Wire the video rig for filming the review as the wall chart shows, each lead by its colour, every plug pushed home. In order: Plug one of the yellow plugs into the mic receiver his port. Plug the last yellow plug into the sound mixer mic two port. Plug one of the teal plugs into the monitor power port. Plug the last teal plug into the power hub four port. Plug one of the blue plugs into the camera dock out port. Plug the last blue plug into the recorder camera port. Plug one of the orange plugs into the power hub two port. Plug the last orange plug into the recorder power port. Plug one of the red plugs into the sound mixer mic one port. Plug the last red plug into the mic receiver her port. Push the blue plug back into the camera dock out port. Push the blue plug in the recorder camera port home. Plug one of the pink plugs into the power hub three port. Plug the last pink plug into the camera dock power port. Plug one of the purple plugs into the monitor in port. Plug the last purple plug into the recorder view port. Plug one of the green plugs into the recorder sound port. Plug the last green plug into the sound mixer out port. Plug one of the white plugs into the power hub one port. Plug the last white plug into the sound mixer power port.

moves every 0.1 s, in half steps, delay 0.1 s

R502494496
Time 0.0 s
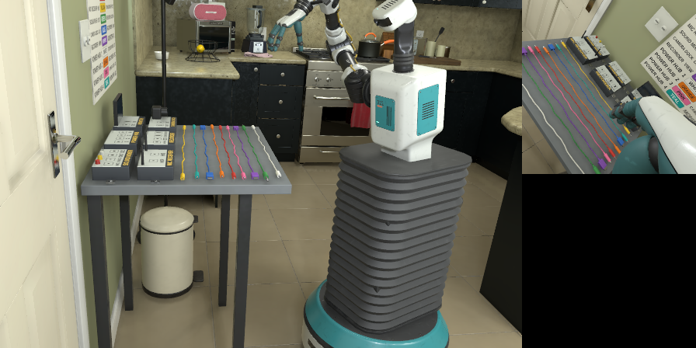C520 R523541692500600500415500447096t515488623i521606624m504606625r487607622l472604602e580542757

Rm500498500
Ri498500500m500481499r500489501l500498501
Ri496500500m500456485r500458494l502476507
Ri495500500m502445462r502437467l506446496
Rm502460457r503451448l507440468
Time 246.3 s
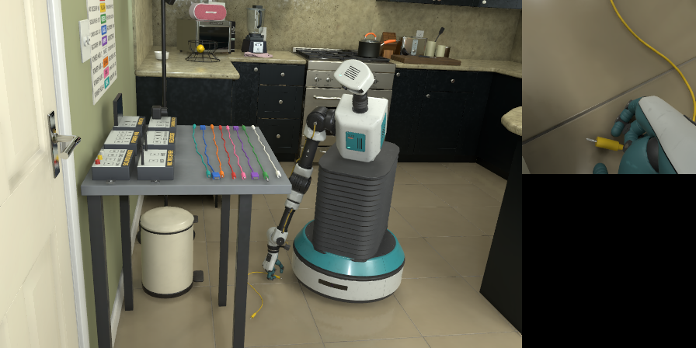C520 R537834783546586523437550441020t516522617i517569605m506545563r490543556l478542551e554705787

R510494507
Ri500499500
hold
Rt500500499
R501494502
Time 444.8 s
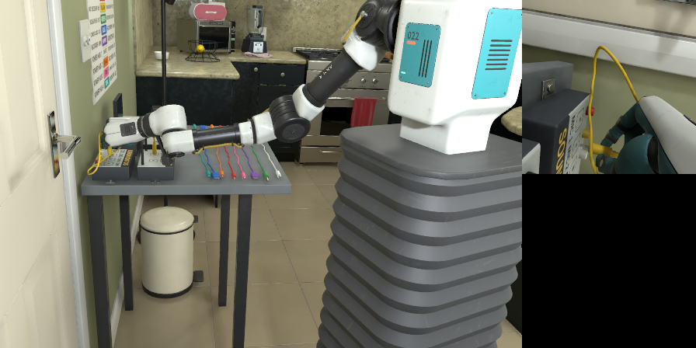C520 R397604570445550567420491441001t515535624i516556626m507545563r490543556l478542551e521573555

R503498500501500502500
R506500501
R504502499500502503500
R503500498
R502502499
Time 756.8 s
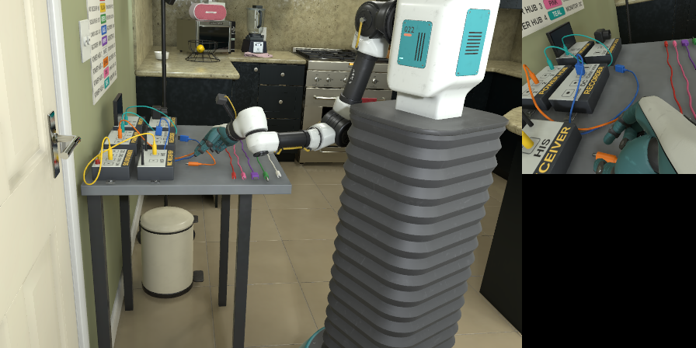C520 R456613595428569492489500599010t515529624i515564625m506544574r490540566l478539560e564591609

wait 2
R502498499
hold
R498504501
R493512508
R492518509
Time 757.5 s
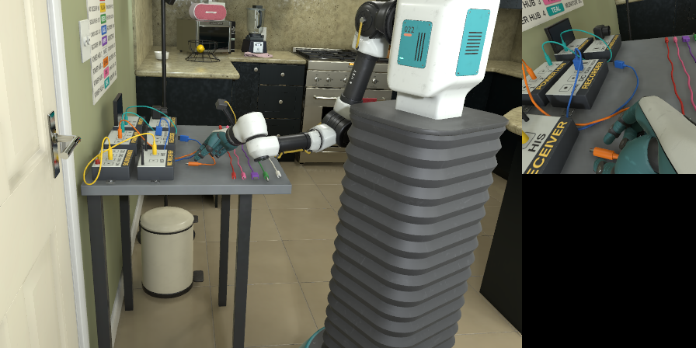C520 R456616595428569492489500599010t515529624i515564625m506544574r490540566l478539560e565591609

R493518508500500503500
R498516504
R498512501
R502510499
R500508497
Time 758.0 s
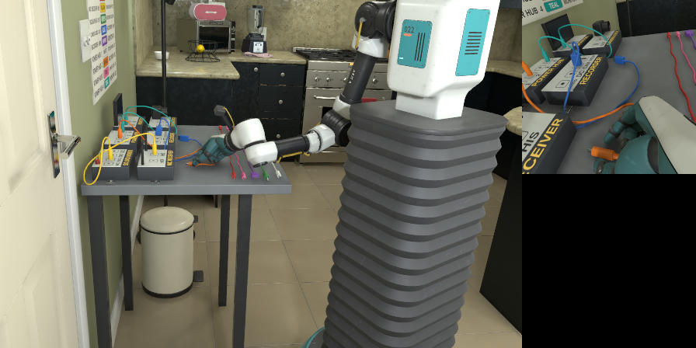C520 R454621597427568492489500599010t515529624i515564625m506544574r490540566l478539560e564591610

R502508499
hold
R502504499
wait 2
Rt499505500i500496500
hold
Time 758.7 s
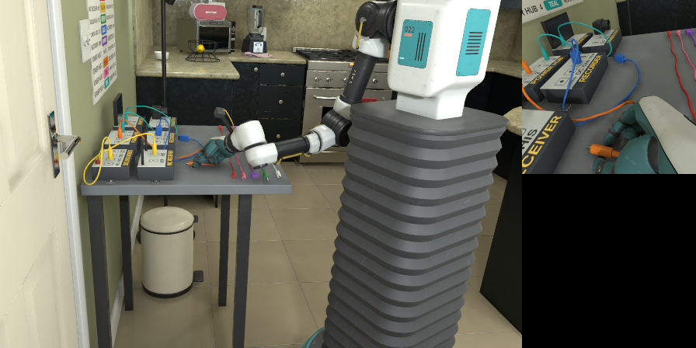C520 R454622597427568492489500599010t516529624i515564625m506544574r490540566l479539560e564591609

Rt499505500
Rt499505500i501496500
Rt499505500
Rt498505500i500496501
Rt499504499i500497499
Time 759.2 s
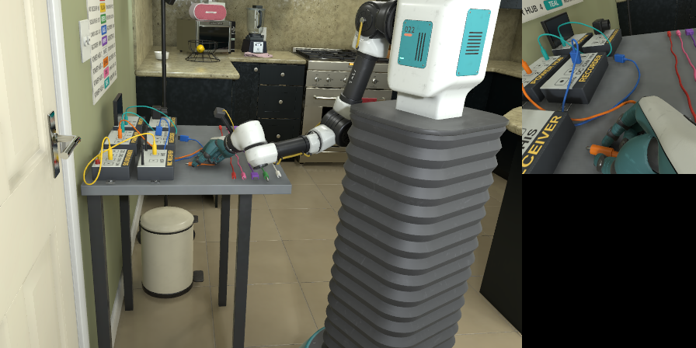C520 R454622597427568492489500599002t517535625i516559625m506544574r490540566l479539560e564591609

Rt499510497i501490497m500500499r500501498l500500499
Rt500516495i503485495m500500497r500500497l501500497
Rt500516495i503485495r500500497
Rm500500497r500500497l501500497
Rm500500497r500500497
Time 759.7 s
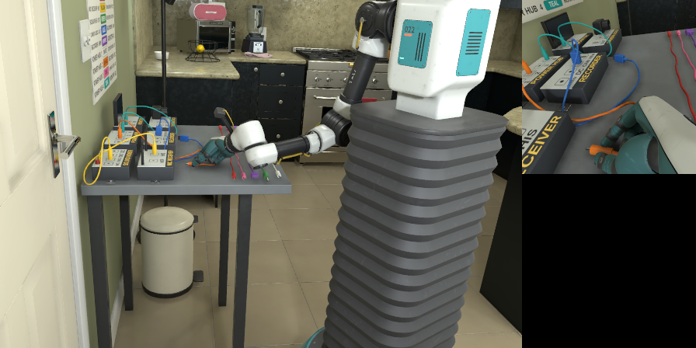C520 R454622597427568492489500599000t517537625i517557626m506544571r490540563l479539557e564591609

R500502497m500500497r500500497l500500498
R500498497
R500492497m500500497r500500497l500500498
R500488497
R502484499t500514496i501488496m500500497r500501497l500501498
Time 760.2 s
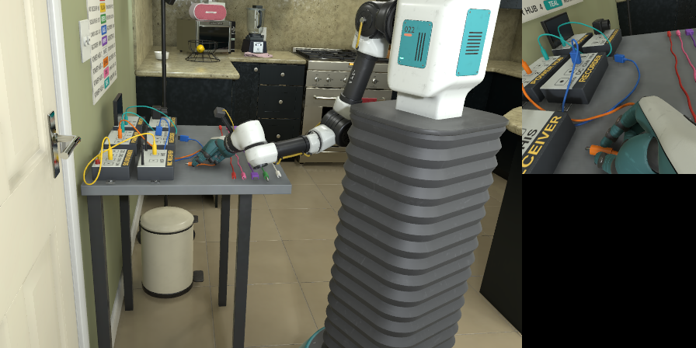C520 R454621597427568492489500599000t516537625i517557626m506544567r490540560l479539554e564591609

R502480499t500509497i500491497m500500497
R502480499t500508498i500493498m500501498r499502499l500501499
Rm500501500l500501500
Rm500500502r499501501
Rl500500501
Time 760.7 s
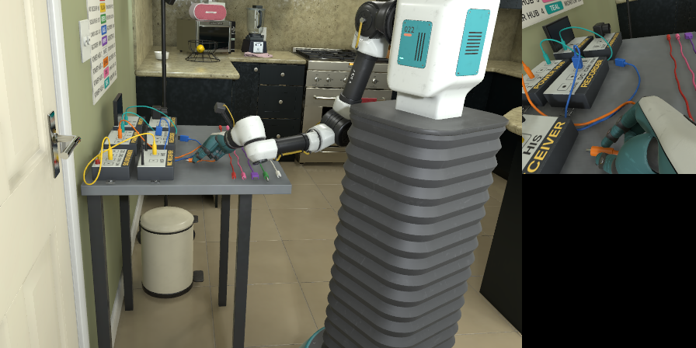C520 R454618597427568492489500599000t515537625i516558626m506545564r490541557l479541552e564591610

hold
R502496499
R500488500501494494500
R497480500500488487500
R496468501501482482500
R496464501502478479500
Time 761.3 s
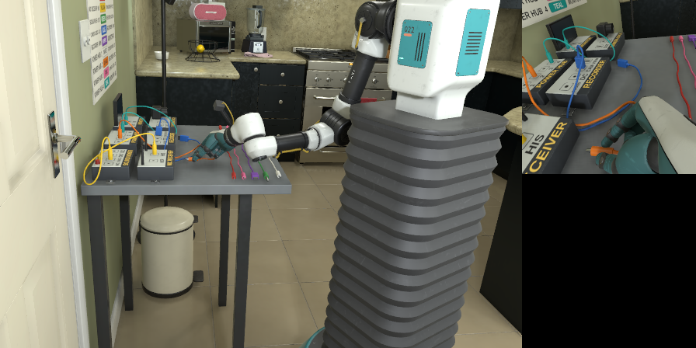C520 R454617597430570489485500599000t515537625i516558626m506544566r490542558l478541553e563590612

R494458502502474476500
R493456500502470473500
R493454500502470473500
R494456499502470473500
R493456500501470472500
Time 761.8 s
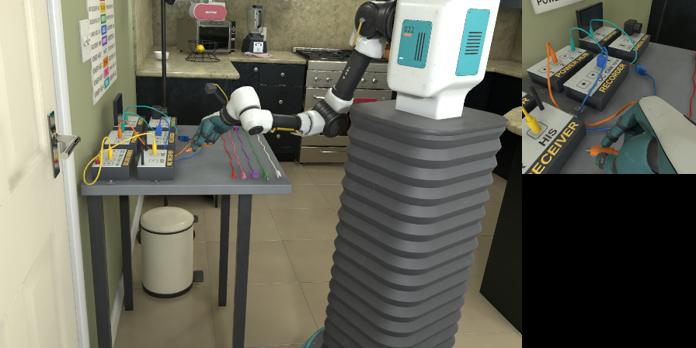C520 R453607597452584476462505592000t515537625i516558626m506544566r490542558l478541553e553584624

R492458499501470472500
R489464498501470474500t501509497i501490497
R490470497499468476500t501508497i501492497
R489478498498466477500t501509497i501491497
R489484498496466478500t501510497i501490497m500500499
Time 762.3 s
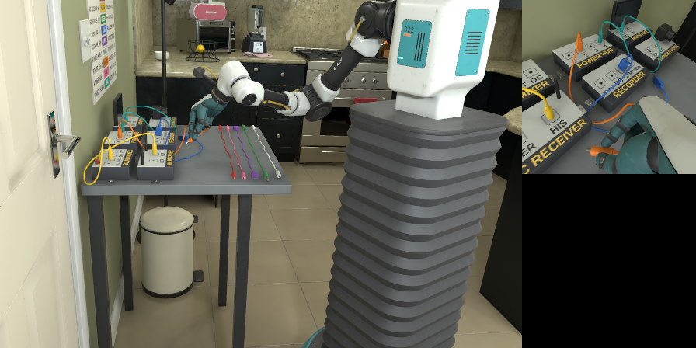C520 R451599597480592467441516579000t515536625i516558626m506544566r490542558l478541553e541573636

R487490500494466479500t502512496i502489496m500500498r500501499l500500499
R487494500493466480500t501513496i502488496r500501498l500501498
R489496498491466482500t501515495i502487495
R489498498489464486500t502516495i503486495m500501499
R489496498486464488500
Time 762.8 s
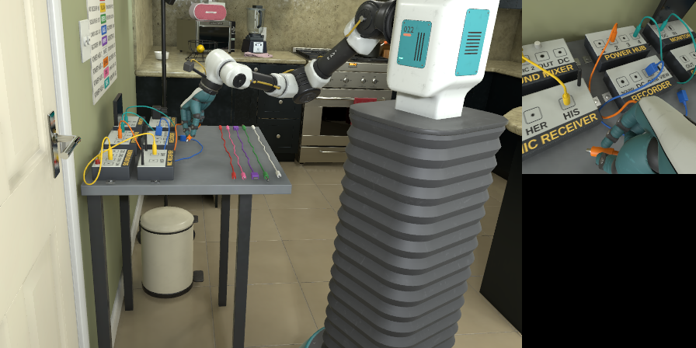C520 R450598597504592460426529561000t515537625i516557626m506544564r490543557l478542551e535564642

R489498498486464491500
R489498498486464491500t501510496i501491496m500500499
R490498497484464492500t500501501i499499501m500498511r500498510l501497508
R489496498482466493500
R492498499482466496500i499497500
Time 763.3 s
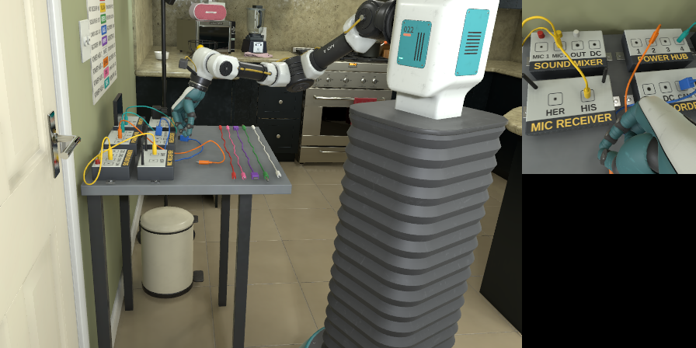C520 R447598596526585454415542531000t515542624i517553625m507544565r490542559l478541553e530556646

R492498499480466500500t501505498i500495498r500500502
R492498499480468503500t501506498i501495498m500500498r500500498l500501499
R494496499487480502500m500500497r500500497l501501498
Rm500500497r500500497l501500497
Rm500500497r500500497l500500498
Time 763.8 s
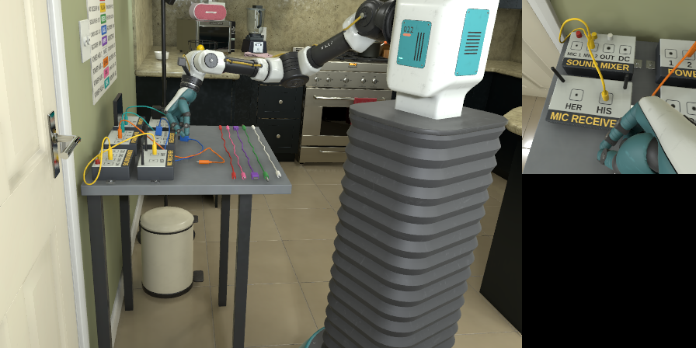C520 R445598596539577450411546500000t515542625i517553626m506543572r490541564l479540558e527553645

Rl500500498
R506496501500506503500t501502499i500498499m500500499r500500499l500501500
R510496503500514507500t500494500i499505500m500500502r500500502l500500502
R515498504503524510500t500488500i498511500m500500505r500499503l501499503
R519502506502532513500t500488500i498511500r500499503l501499503
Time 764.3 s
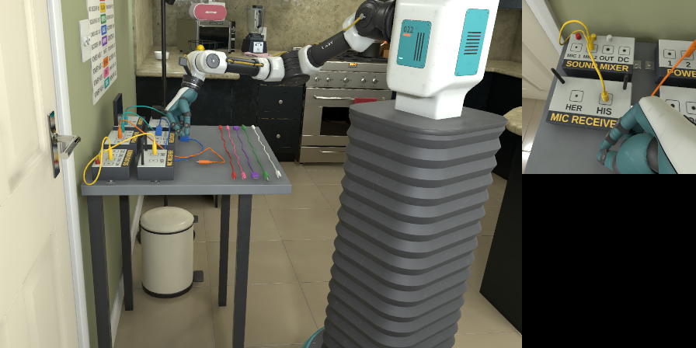C520 R446598596536578449410544504000t515541624i517554625m506543570r490540562l478540556e529552648

R522504506502536513500r500500502l500500502
R524504505502536516500l500500501
R522504503502538516500r500501501
R523506500501538514500
R523506500501538514500
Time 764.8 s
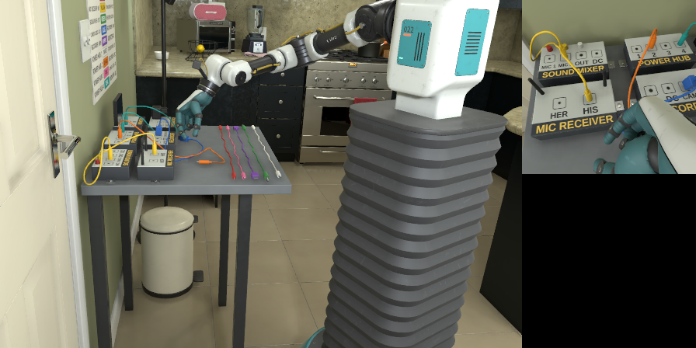C520 R449600598510582444411532532010t515529624i515565625m507544574r490540566l479539559e535538661

R523506500501536514500
R523506500502536516500
R524508502502538516500
R521506502502538516500
R521508502502538516500
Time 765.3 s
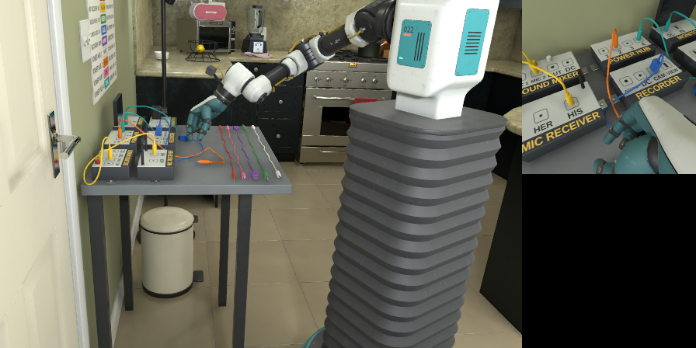C520 R454602599482583447422521559011t515529624i515565625m507544574r490540566l479539559e543544663

R520508500502538516500
R522508499502538516500
R520508497502538516500
R519508498502538516500
R520510500504538515500
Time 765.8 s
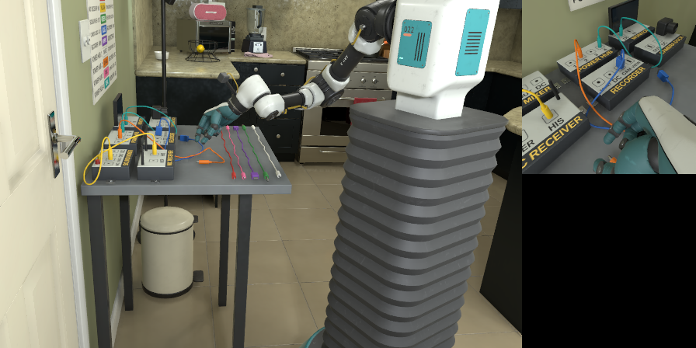C520 R458604600455579458442510581011t515529624i515565625m507544574r490540566l479539559e557571649

R520508500504538515500
R519508498502538516500
R519510498502538516500
R518518497504534515500
R515528496502528513500
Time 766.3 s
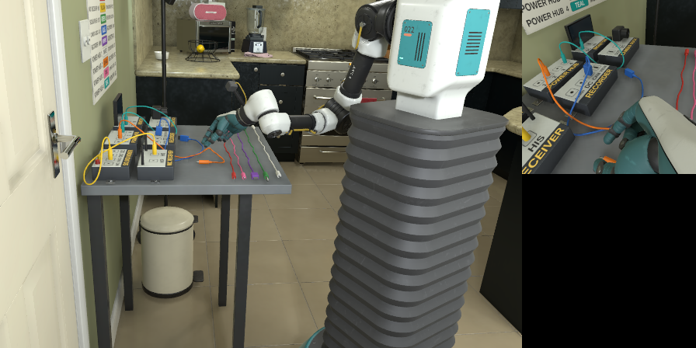C520 R462606601435572478471503596011t515529624i515565625m507544574r490540566l479539559e568586628

R509536498502518509500
R504540499
R502530499
R502514499500500500500
hold
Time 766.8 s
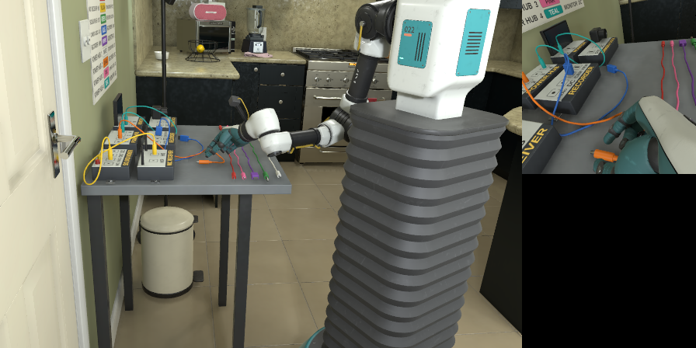C520 R464615601428568488484500599011t515529624i515565625m507544574r490540566l479539559e572590619

hold
hold
R495508504
R490520507
R490524507
R492518503
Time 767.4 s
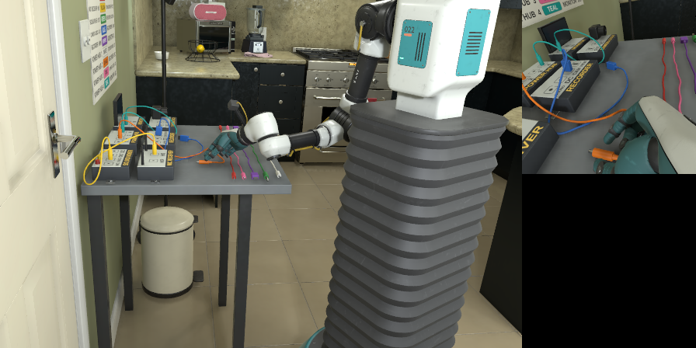C520 R462618602428568488484500599011t515529624i515565625m507544574r490540566l479539559e571590620

R497512500
R499510498
R502510499
R502508499
R502506499
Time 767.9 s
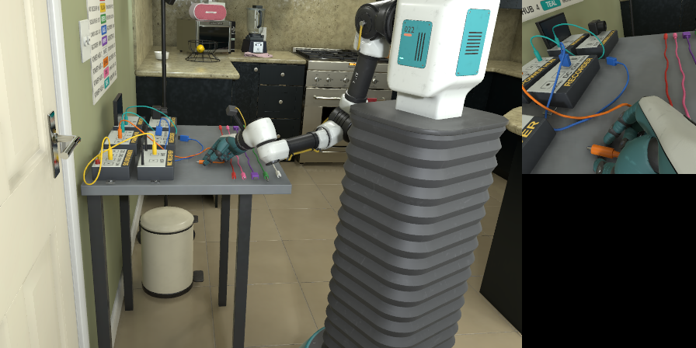C520 R461621603428568488484500599011t515529624i515565625m507544574r490540566l479539559e571590619

hold
Rt499500500
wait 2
Rt499505500i500495500
hold
Rt499505500
Rt499505500i501494500
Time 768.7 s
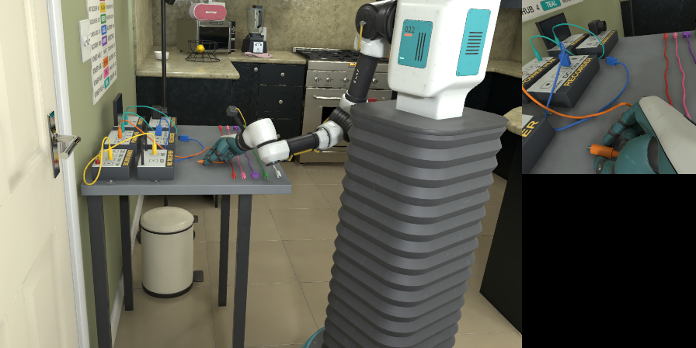C520 R462622603428568488484500599006t516532625i515562626m507543574r490540566l479539559e571590619

Rt499505500
Rt499505500i501494500
Rt499505498i501495498
Rt499511496i501489496m500500498r500500498l500500499
Rt500516495i503484495m500500497r500500497l501500497
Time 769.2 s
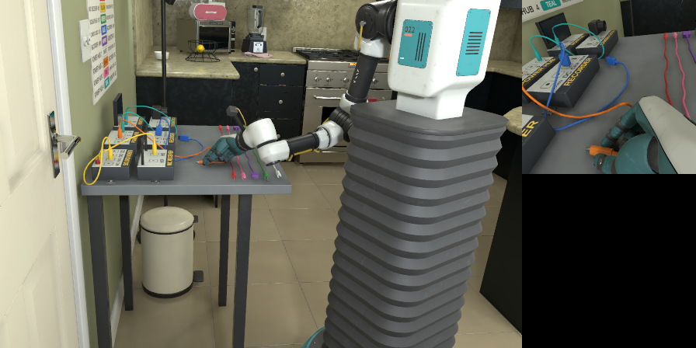C520 R462622603428568488484500599001t517535625i516558626m507543574r490540566l479539559e571590619

Rt500516495i503484495m500500497r500500497
Rt500516495m500500497r500500497l501500497
Ri501485494m500500497r500500497
R500500497m500500497r500500497l500500498
R500496497
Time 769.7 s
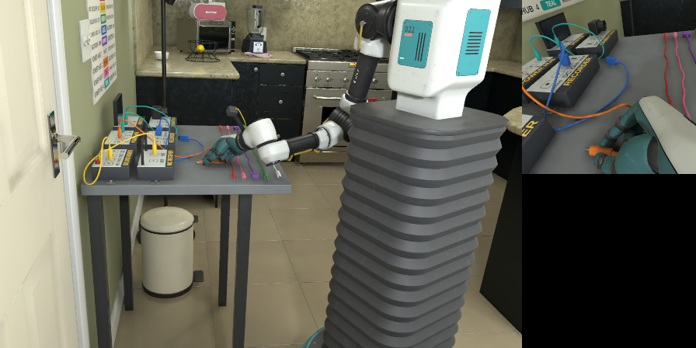C520 R462622603428568488484500599000t517536625i517556626m507544570r490540562l479539556e571590619

R500492497m500500497r500501497l500500498
R500488497
R502484499t500512496i502489496m500500497r500501497l500501498
R502480499t500509498i501492498
R502482499m500501499r499501499l500501500
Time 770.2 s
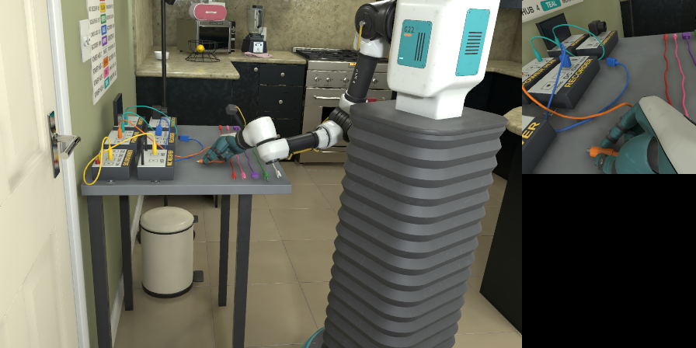C520 R462620603428568488484500599000t515536625i516556626m507544566r490541558l479539553e571590619

R500488497r499501501l500501500
Rm500500501l500501501
hold
hold
R499502498
R499508498
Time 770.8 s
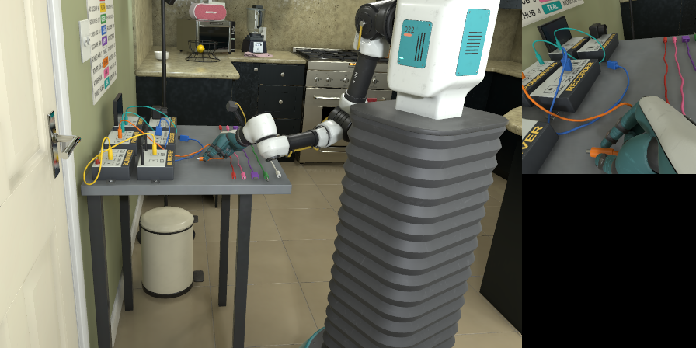C520 R462618603428568488484500599000t515536625i516557627m507544566r490542558l478541553e571590620

R498510497
R498510497
R496504495500496500500
R498500497500492500500
R498498497500492500500
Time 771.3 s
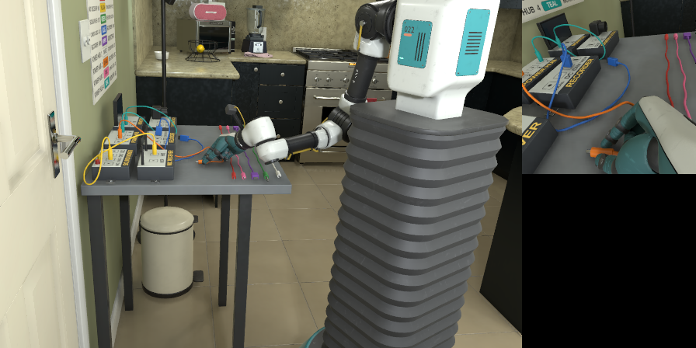C520 R461621602428568488483500599000t515536625i516557627m507544566r490542558l478541553e571590619

R498498497500492500500
R498496497500492500500
R498496497500492500500
R499496496500492500500
R499498496501492502500
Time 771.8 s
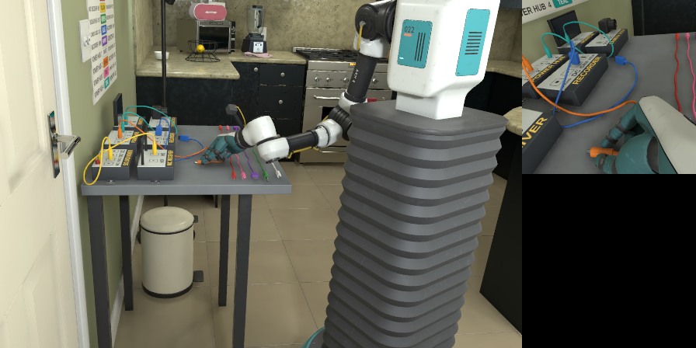C520 R460621602429568483477500597000t515536625i516557627m507544566r490542558l478541553e571589622

R499498496501492502500
R498498497500492500500
R498496497500492500500
R498496497500492500500
R496498495500492500500
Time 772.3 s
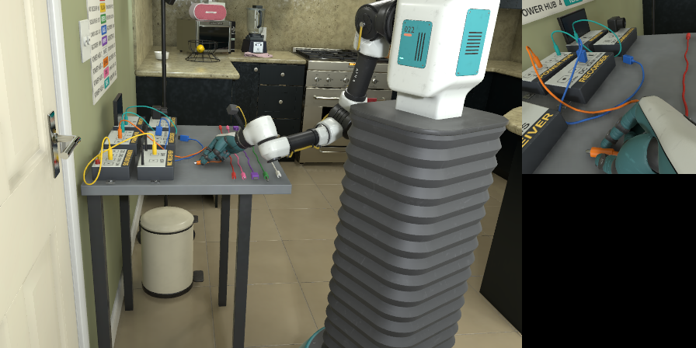C520 R460621601430568478470500595000t515536625i516557627m507544566r490542558l478541553e571588624

R496498495500492500500
R499498496500492500500
R499496496500492500500
R498496497500492500500
R496496495500492500500
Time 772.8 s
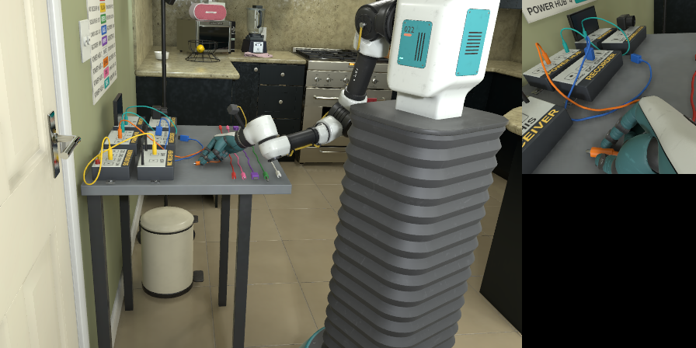C520 R459621600432568473464500593000t515536625i516557627m507544566r490542558l478541553e571587627

R498498497500492500500
R498498497500492500500
R498498497500492500500
R499498496500492500500
R499496496500492500500
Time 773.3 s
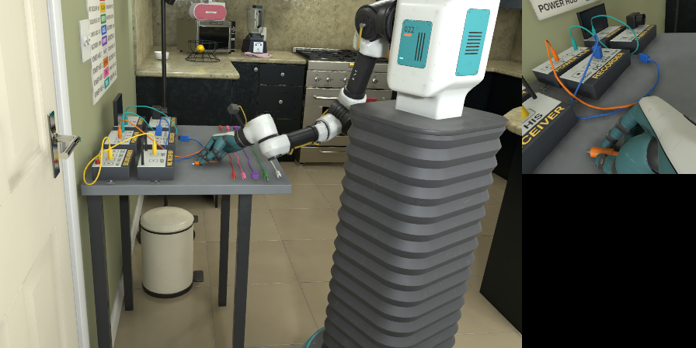C520 R458621600434568469457500590000t515536625i516557627m507544566r490542558l478541553e571586630

R498496497502492499500
R496496495502492499500
R496498495500492500500
R496498495501492502500
R498498497501492502500
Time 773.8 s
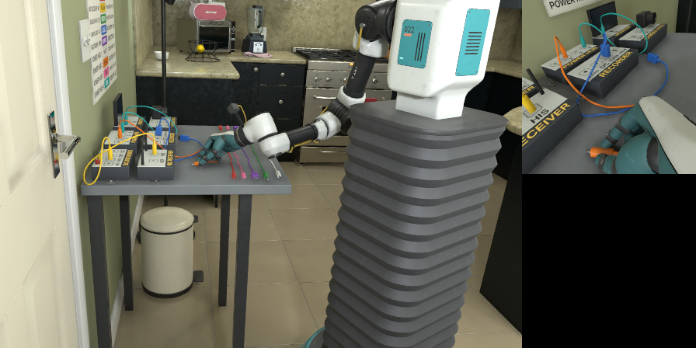C520 R458621599436568464451500587000t515535625i516557627m507544566r490542558l478541553e571585632

R498498497500492500500
R498498497500492500500
R499496496500492500500
R499498496500492500500
R496496495500492500500
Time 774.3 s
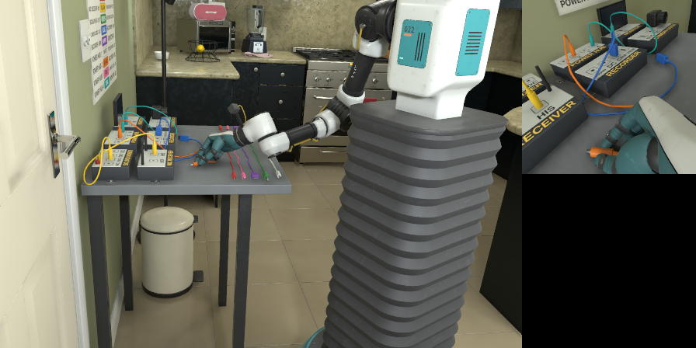C520 R457621598439568460445500584000t515535625i516557627m507544566r490542558l478541553e570584634

R496498495500492500500
R498498497500494500500t502509497
R498498497500492500500
R496496495500492500500
R496496495500492500500
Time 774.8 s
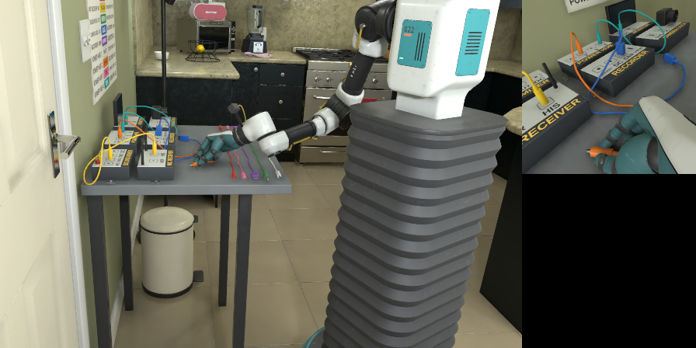C520 R456621598441568456440500580000t515536625i516557627m507544566r490542558l478541553e569582637

R498498494500492500500
R499498496500492500500
R498498497500492500500
R498496497500492500500
R498498497500492500500
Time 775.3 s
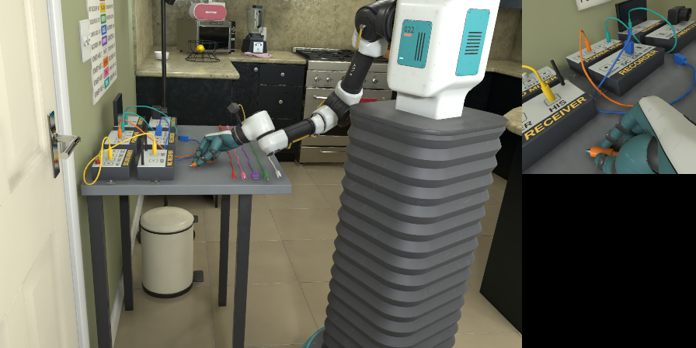C520 R456621597445568452435500576000t516536625i516557627m507544566r490542558l478541553e569581639

R496498495500492500500
R496498495500492500500
R498496494500492500500t500508498i502491497
R499496496500492500500
R496496495500492500500
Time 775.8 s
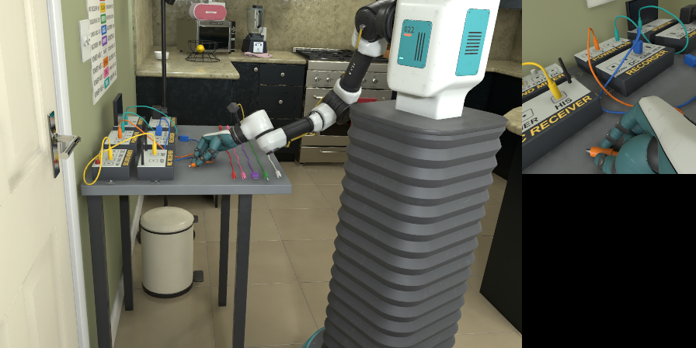C520 R455621596448568448430500571000t516536625i516557627m507544566r490542558l478541553e568580641

R496496495501492502500
R496498495501492502500
R498498494500492500500
R498498494500492500500
R500496493500492500500
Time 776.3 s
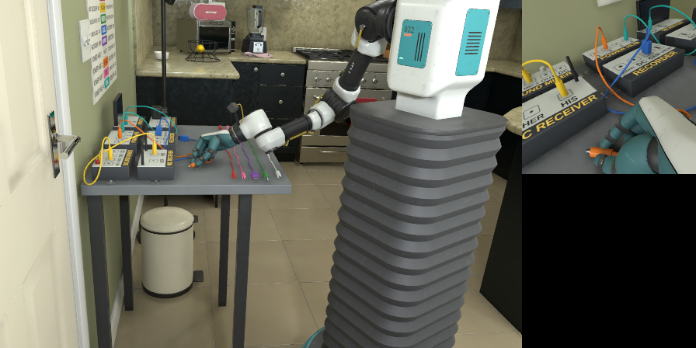C520 R454621595451568445425500566000t515535625i517556626m507544566r490542558l478541553e566578643

R501498494502492499500
R500496493500492500500
R500498493500492500500
R501498492500492500500
R503498490500492500500
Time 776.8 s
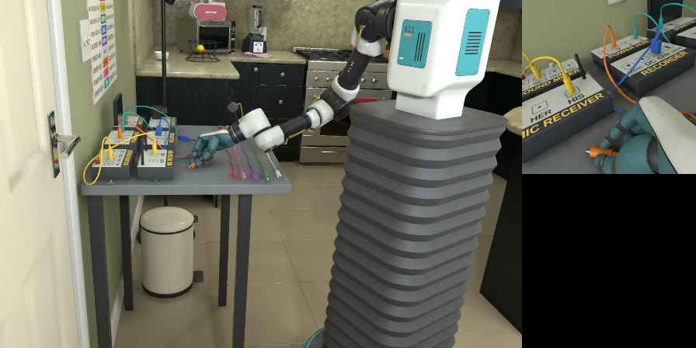C520 R454621594455568442421500561000t515535625i517556626m507544566r490542558l478541553e566577644

R502496489500490500500
R501496492500490500500
R501498492500490500500
R501498492500492500500
R502498489502492499500
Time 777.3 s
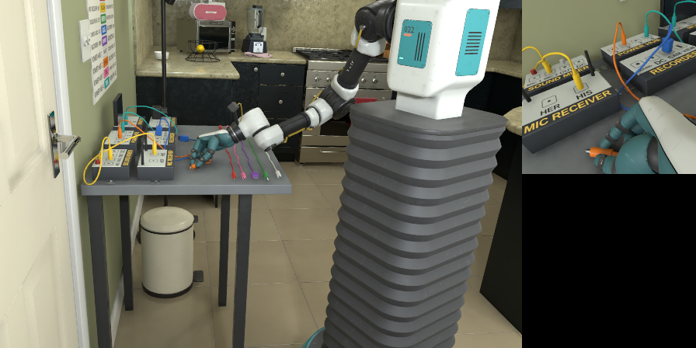C520 R455621592460568438416500554000t515535625i517556626m507544566r490542558l478541553e565576645

R502496489500492500500
R503496490500492500500
R501498492500492500500
R501498492500490500500
R501498492500492500500
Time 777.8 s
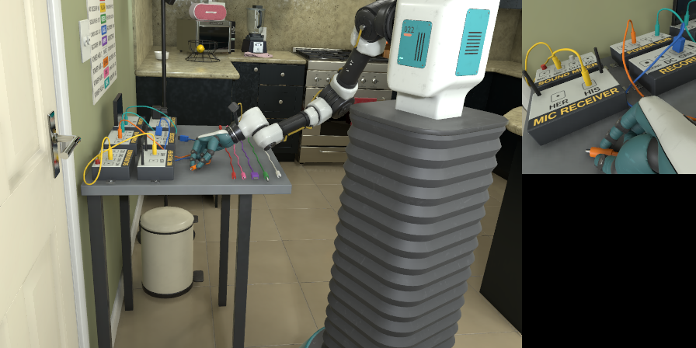C520 R455621590465568436412500548000t515535625i517556626m507544566r490542558l478541553e564576645

R502498493500494500500
R501496494t501510497i500493497
hold
hold
hold
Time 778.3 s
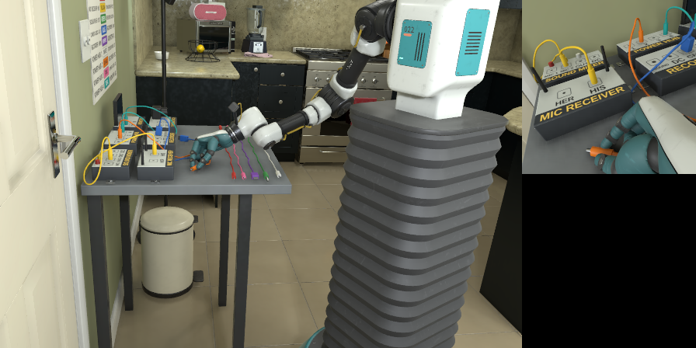C520 R455621589467568434410500544000t516535625i516557626m507544566r490542558l478541553e564576646

R501498494500498500500
R501498492500494500500
R503498490500492500500
R501496492503490500500
R501496492503490500500
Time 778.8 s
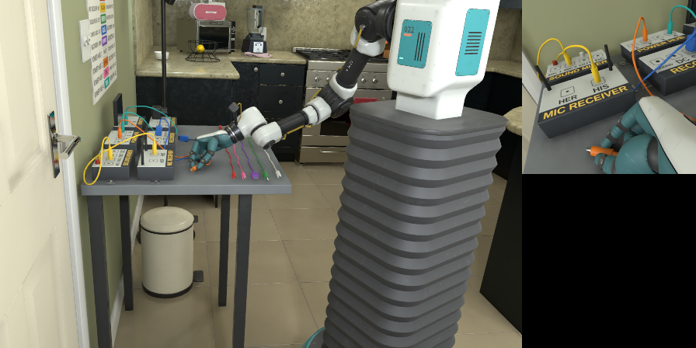C520 R456621588469568433409500542000t516536625i516557626m507544566r490542558l478541553e564576645

R502496489500492500500
R502498489500492500500
R502498489500492500500
R501496492500490500500
R503496490500490500500
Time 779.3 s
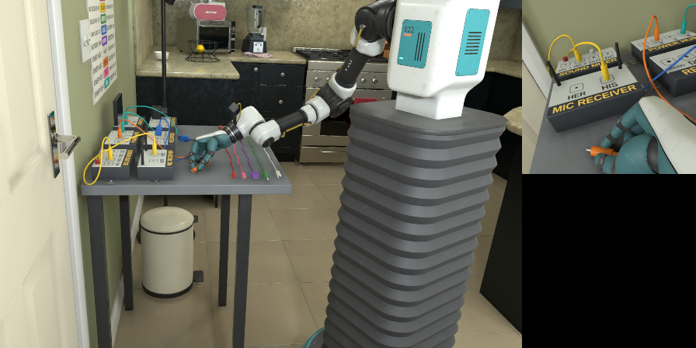C520 R456621586474568431406500535000t516536625i516557626m507544566r490542558l478541553e563575646

R503498490500490500500
R503498490500492500500
R501498492500492500500
R501496492500492500500
R503498490500492500500
